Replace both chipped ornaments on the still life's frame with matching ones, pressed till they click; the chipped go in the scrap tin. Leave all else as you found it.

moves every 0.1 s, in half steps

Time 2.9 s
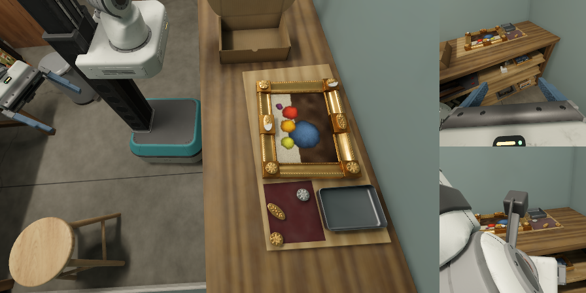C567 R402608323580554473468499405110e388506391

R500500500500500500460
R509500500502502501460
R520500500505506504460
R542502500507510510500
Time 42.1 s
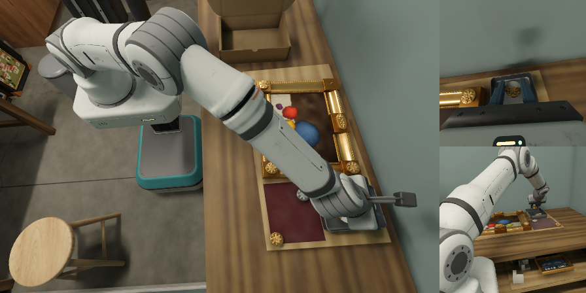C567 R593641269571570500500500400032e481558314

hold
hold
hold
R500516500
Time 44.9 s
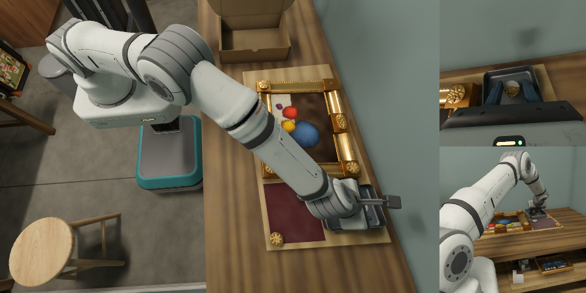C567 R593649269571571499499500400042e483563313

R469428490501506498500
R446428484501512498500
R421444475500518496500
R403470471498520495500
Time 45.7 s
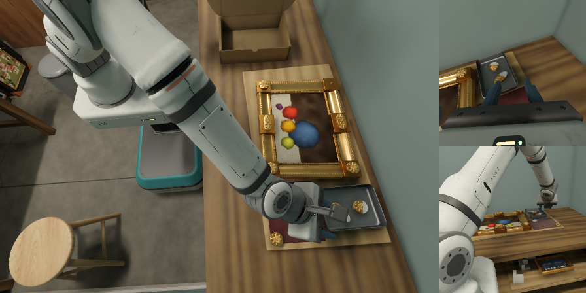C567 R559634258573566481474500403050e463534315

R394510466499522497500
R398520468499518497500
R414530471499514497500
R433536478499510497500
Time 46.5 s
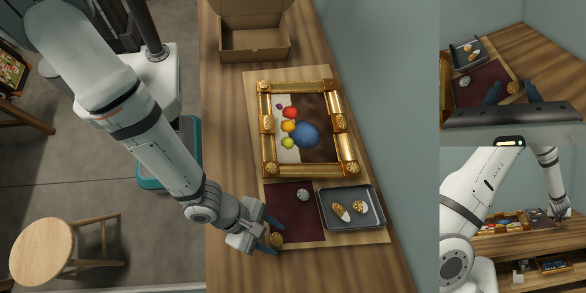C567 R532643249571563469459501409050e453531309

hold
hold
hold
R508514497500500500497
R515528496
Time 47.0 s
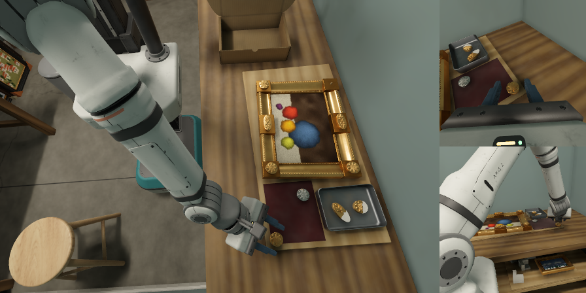C567 R532644249571563469459501409050e454532308

R515536496
R508532497
R503520499
R500510500498500499460
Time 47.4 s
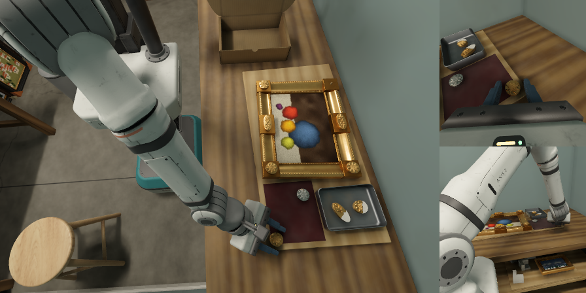C567 R534651248571563469459501409047e457537306

R500504500498500499460
R500502500500500500462
hold
hold
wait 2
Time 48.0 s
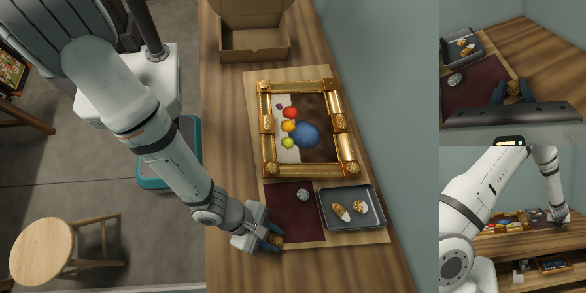C567 R534651248571563469459500409032e457537305

R501482503
R502460505
R508434521500496500500
R516424541499492502500
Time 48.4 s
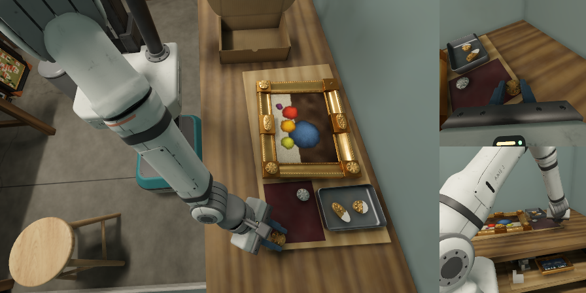C567 R535645249571563469460500409032e455532309

R526436567499486502500
R536458589500482500500
R541482601501480498500
R542494605502478501500
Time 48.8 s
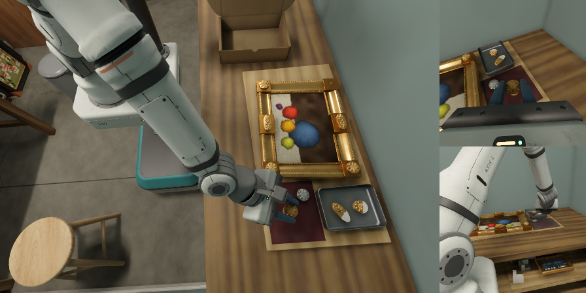C567 R542633268574563478472500404032e455524320

R542500605500478500500
R542500605500480500500
R542500605500480500500
R541500607500478500500
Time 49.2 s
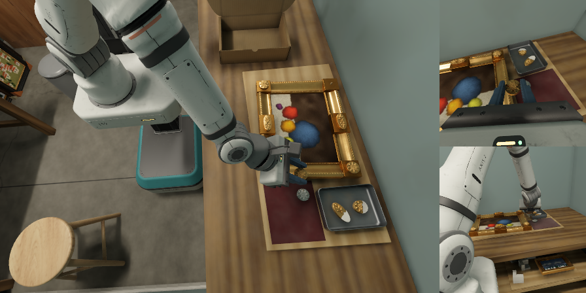C567 R551633290576564489486499401032e459522328

R542500605501478498500
R542500605503478499500
R542500605502478501500
R542500605500480500500
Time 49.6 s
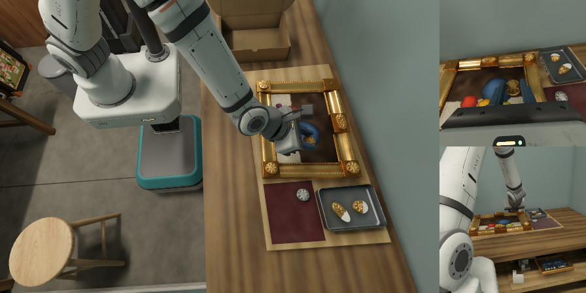C567 R560633313577564502503500400032e464522336

R540500604500480500500
R540500604500478500500
R540498604500478500500
R542500605500480500500
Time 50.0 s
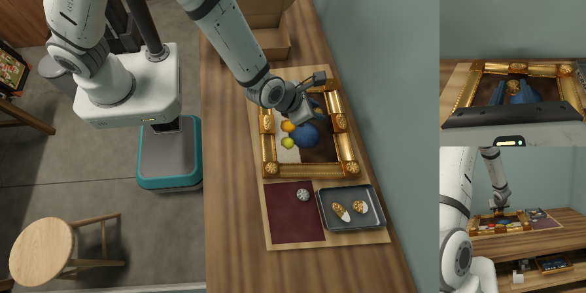C567 R568634333576564512516500401032e469523345

R540502604501482498500
R539506602501482498500
R536508589500486500500
R530512573500490500500
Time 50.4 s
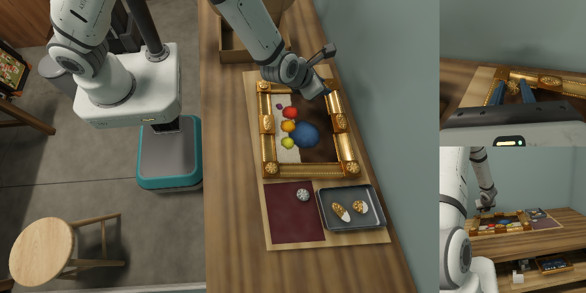C567 R577635358574564523530499405032e474527354

R518512550
R509508528
R504504511
hold
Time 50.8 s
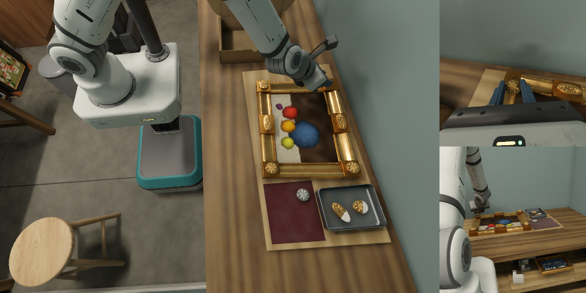C567 R580637365573563525532500405032e477529357

hold
hold
hold
R514504504
R528508511
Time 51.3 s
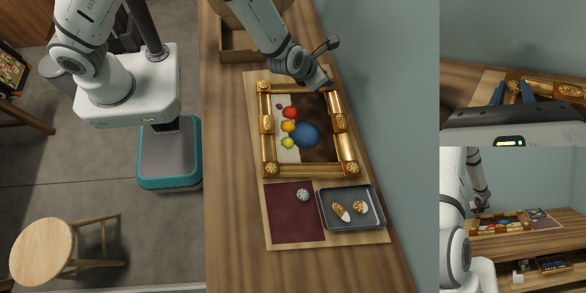C567 R582637366573563525532500405032e477530357

R542512515
R543514516
R533518511
R517522506
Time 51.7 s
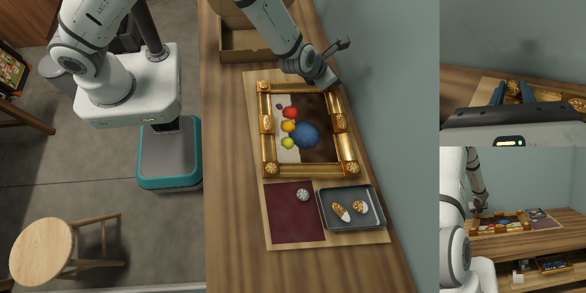C567 R590641369573563525532500405032e483535359

R505520503
R502516501
R500514500
R498514499
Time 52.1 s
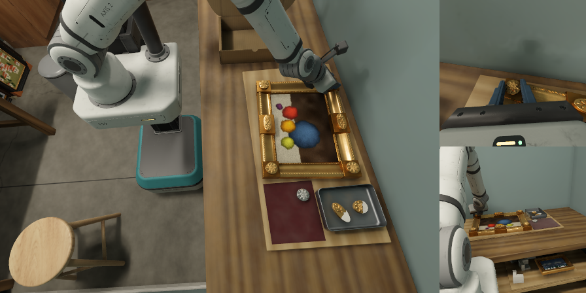C567 R590645369573563525532500405032e485538359

hold
hold
R500514500500500504500
R500522500499500506500
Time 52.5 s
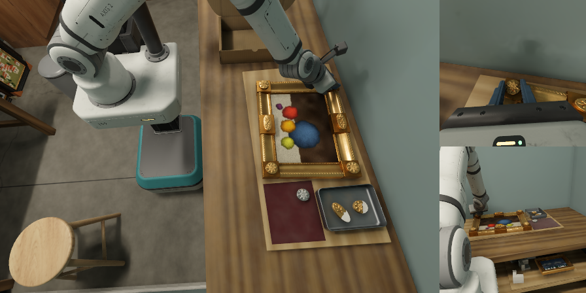C567 R590645369573563525533500405032e485539359

R500528500499500506500
R500534500
R500534500498500508500
hold
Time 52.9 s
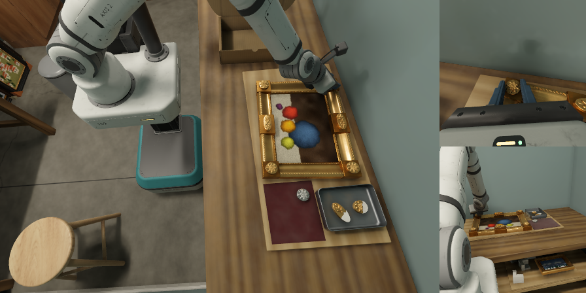C567 R590645369573563526533500405032e486539358

hold
hold
R500524500498500504500
R500514500499502502500
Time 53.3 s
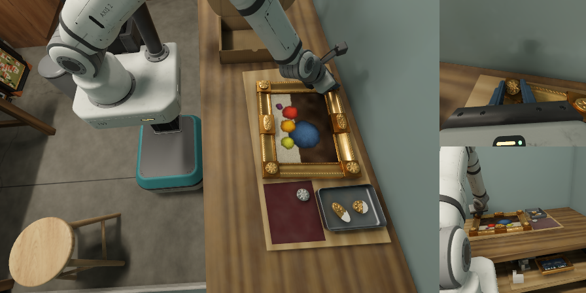C567 R590645369573563525533500405032e485539358

R500508500499500502500
R500502500499500502500
R500498500
R500496500
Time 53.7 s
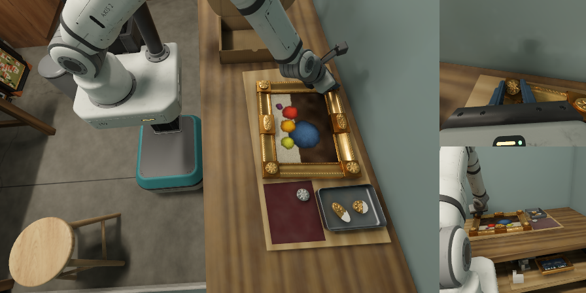C567 R590645369573564525532500405032e485539359

hold
hold
R500496500499500497500
hold
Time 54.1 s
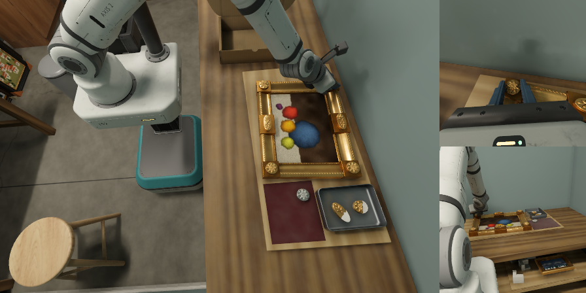C567 R590645369573564525532500405032e485538359

hold
hold
R500496500500500500516
R500498500
hold
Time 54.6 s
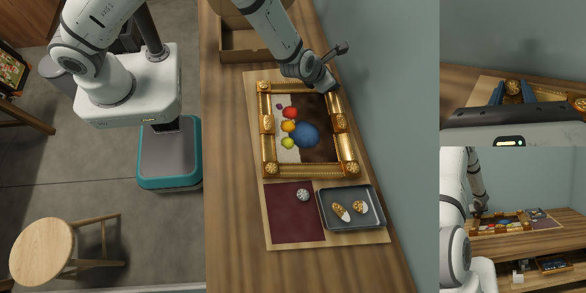C567 R590644369573564525532500405039e485538359

hold
hold
hold
hold
hold
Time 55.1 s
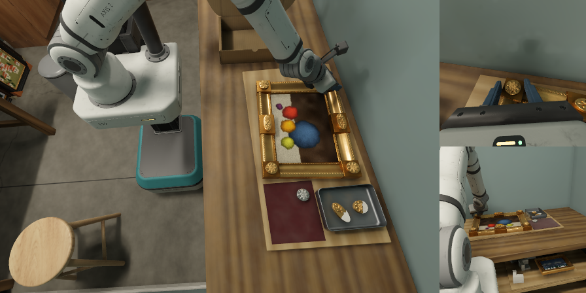C567 R590645369573564525532500405048e485538359

R500484500
R498466499500500500540
R486446496500500500540
R474434490500500500540
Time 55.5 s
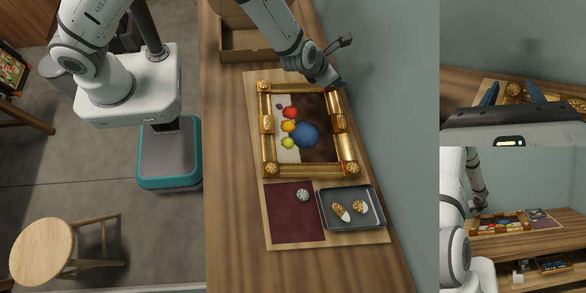C567 R588636368573564525532500405063e482534359

R457432484500500500540
R443440480500500500540
R443452480500500500533
R452462484
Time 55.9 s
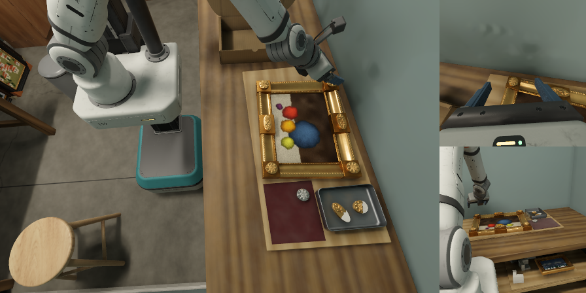C567 R578625365573563525532500405095e470522357

R469474490
R483484494
R493494497
hold
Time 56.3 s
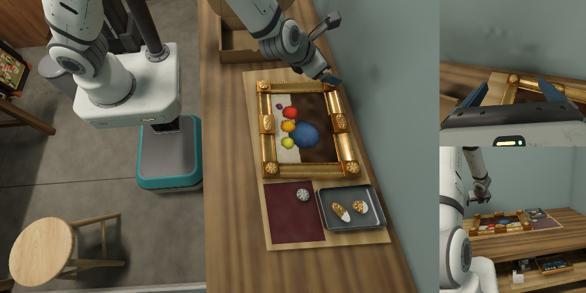C567 R574621363573563525532500405110e465518357

hold
hold
hold
hold
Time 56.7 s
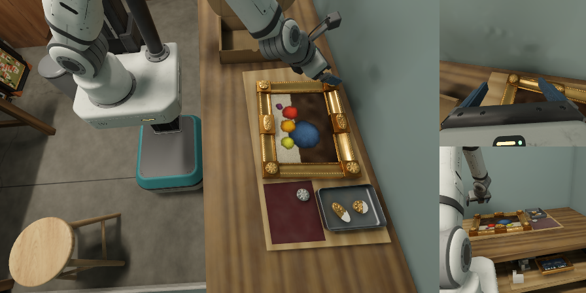C567 R574621363573563525532500405110e465518357

hold
hold
hold
hold
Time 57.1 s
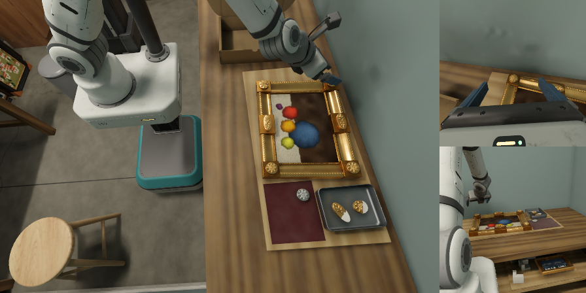C567 R574621363573563525532500405110e465518357

done
